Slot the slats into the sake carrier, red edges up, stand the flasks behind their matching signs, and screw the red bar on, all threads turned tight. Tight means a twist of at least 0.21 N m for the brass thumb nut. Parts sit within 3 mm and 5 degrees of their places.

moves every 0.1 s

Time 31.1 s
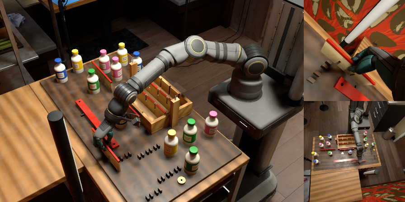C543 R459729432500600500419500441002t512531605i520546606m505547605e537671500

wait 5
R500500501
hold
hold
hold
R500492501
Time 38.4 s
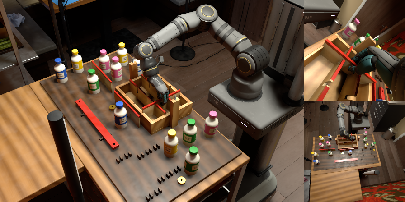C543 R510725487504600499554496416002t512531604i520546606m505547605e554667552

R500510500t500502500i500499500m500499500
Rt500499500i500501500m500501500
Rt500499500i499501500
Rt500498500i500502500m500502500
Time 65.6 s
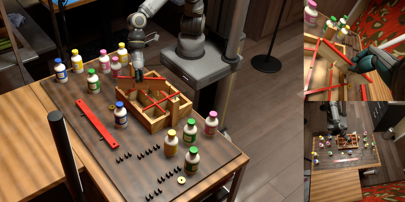C543 R489700493500600503502503400002t513532605i520546606m505547606e538626569

R515499508496474499500
R516499508496474499500
R516499508497473499500
R516500507497473499500
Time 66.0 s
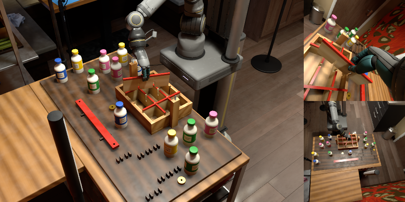C543 R494700495500600499529499404002t513532605i520546606m505547606e537626569

R515500507497474499500
R514501507497475498500
R513502506498477498500
R510509505498483499500t500507498
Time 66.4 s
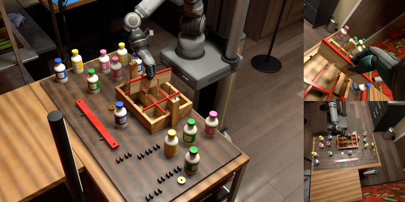C543 R498700497502600496552496415002t513532605i520546606m505547606e536627567

R506515504499489499500
R503514502
R500509501
hold
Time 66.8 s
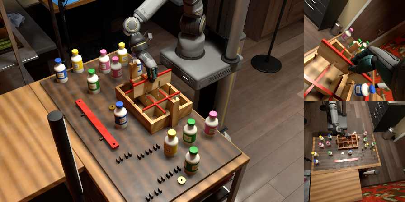C543 R499704498503600496558495419002t512531605i520546606m505547606e535628565

hold
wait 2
R499504501501501498500
R499507500502502497500
R499510500503502497500
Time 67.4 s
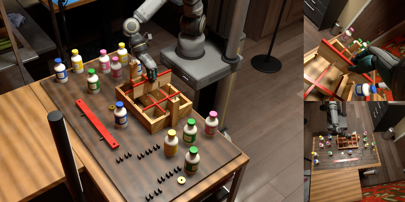C543 R499705498504600496557495418002t512531605i520546606m505547606e535628564

R500509500
R500509500
R500509501500500499500
R499509501
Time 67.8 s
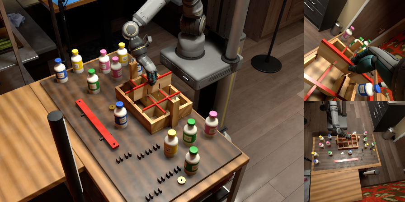C543 R499708498506600499556495417002t512531605i520546606m505547606e534629563

R499508500
R499508500e501502494
R499507500
R500506501
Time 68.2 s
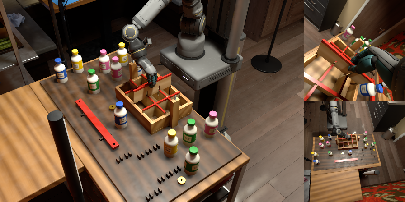C543 R499711498507600498556495418002t512531605i520546606m505547606e533629561

R500504501
R499503501
hold
R499501500
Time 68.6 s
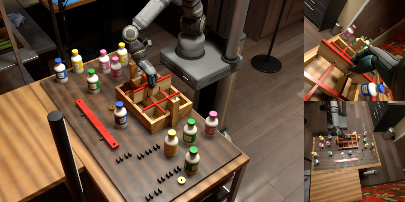C543 R499712498507600498556495418002t512531605i520546606m505547606e533630560

hold
hold
hold
R500506501
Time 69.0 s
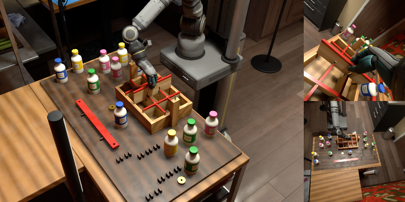C543 R499712498506600498556495418002t512531605i520546606m505547606e533630560

R500512501
R500519501
R500522500
R499524500
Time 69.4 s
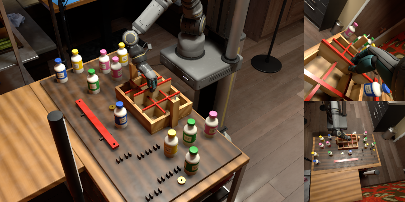C543 R500718498507600498556495418002t512531605i520546606m505547606e532631558

R499524500
R499520501
R500515501t501506499i500497499
R500509501t500502500i500499500m500499500
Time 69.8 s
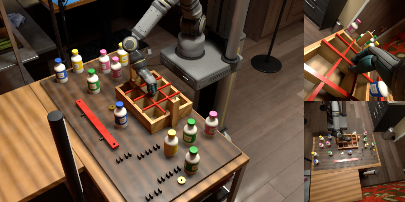C543 R499723498507600498556495418002t512531605i520546606m505547606e531633555

Rt500499500i500501500m500501500
R499503500i499501500m500502500
R499501500t500498500i500502500m500502500
Rt500498500i500503500m500503500
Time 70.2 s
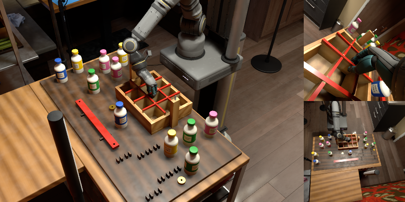C543 R499725498507600498556495418006t512529605i520548606m505549606e530633555

Rt500495500i500507500m500505500
Rt500495499i500507499m500505499
Rt501496499i500505499
Rm500502500
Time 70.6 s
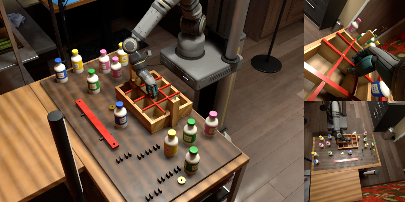C543 R499725498507600498556495418017t512525605i520554605m505554605e530633555

hold
R500498501i500499500
R500489501i500499500
R498477503500501500500
R490465511500503500500
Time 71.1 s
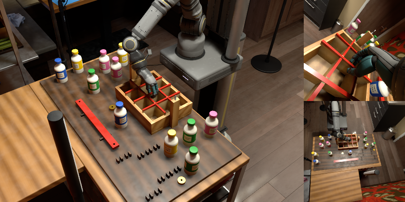C543 R500724498507600498556495417017t513524604i520554605m505554605e531632556

R481457521500507501500t500497500i500503500m500503500
R471452533501510501500t500492500i500509500m500509500
R465450542501512501500t500491500i500509500
R460451547501514501500t500494500
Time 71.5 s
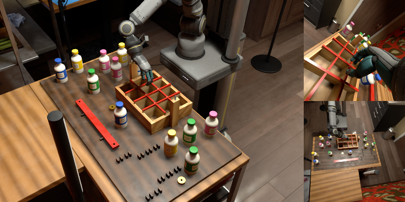C543 R493709505505600498549496413030t513518604i520561605m505561605e533628565

R458455550501515502500
R455469553501516502500
R452484556501516502500
R450503558502517502500
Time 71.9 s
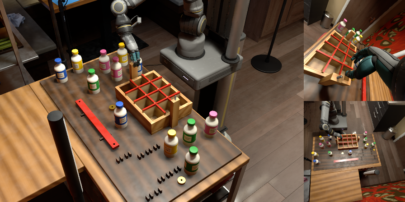C543 R480698521503600498535497406035t513515604i520563605m505563605e534626573

R450515558502517502500
R452522557502517502500e479508487
R456524553502515502500
R465524541502512502500
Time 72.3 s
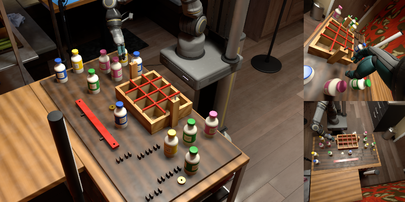C543 R465703538501600499518499402035t513515604i520563605m505563605e529628570

R476522528501508501500
R487516515
hold
hold
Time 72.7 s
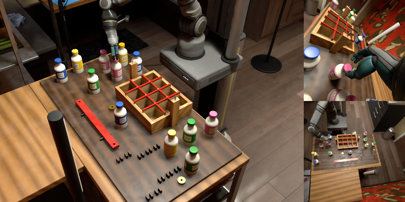C543 R459709545501600500511500401035t513515604i520563605m505563605e524630568

hold
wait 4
R500500499
hold
hold
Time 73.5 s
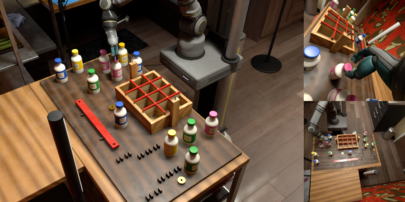C543 R459709545500600500511500401035t513515604i520563605m505563605e524630567

hold
hold
R499506501
R499511501t500503500i500497500m500497500
R499516501t500506500i500495500m500495500
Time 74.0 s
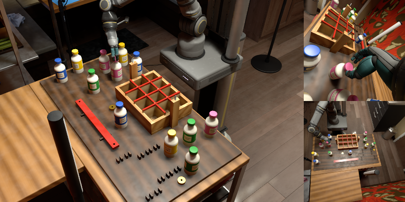C543 R459711545500600500511500401033t513517604i520562605m505562605e523631567

R499516500i500495500m500495500
R500512500t500505500i500495500m500495500
R500507500t500499500i500495500m500495500
Ri500495500m500497500
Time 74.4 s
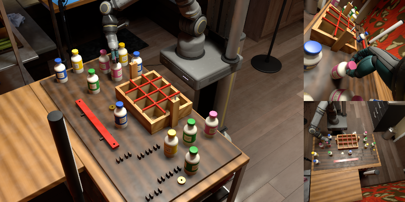C543 R459714545500600500511500401025t512519605i520556605m505556606e522632566

Rt500502500i500499500m500499500
Rt501514497i499496499m500495498
Rt503525492i499491497m500490496
Rt504530488i498487495m499486493
Rt503529489
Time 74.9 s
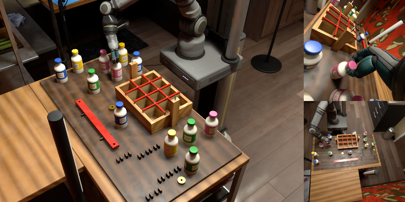C543 R459714545500600500511500401021t513522604i520555605m505556605e522632566

Rt503529489i498485495m499485494
hold
R499499500
R499492500
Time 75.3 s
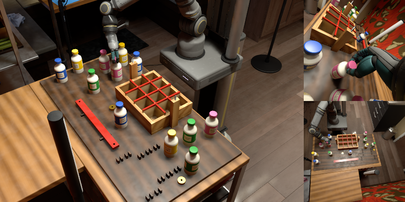C543 R459714545500600500511500401020t513522604i521555605m505555605e522632566

R500483500
R501467498
R504452496
R511440490
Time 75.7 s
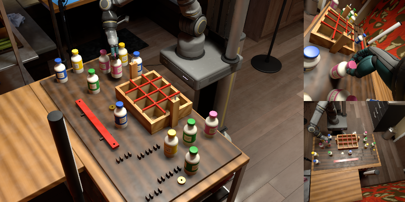C543 R459707544500600500511500401020t513522604i521555605m505555605e525630568

R517434484
R523432478
R526432475
R529434473
